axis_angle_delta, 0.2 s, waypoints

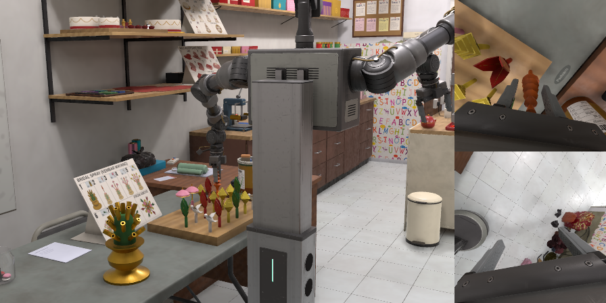R 536 -343 499, 28 -16 -94, 72 -62 32, 110. L 418 638 142, 0 0 -100, 94 34 0, 49. Base. Camera -1679 -827 769, 82 55 -19, 55 -83 -2

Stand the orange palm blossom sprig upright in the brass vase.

right position: -0.1 0.0 0.0
left position: -0.1 0.0 0.0; gripper: 0.9
base: 0.0 0.0 0.0
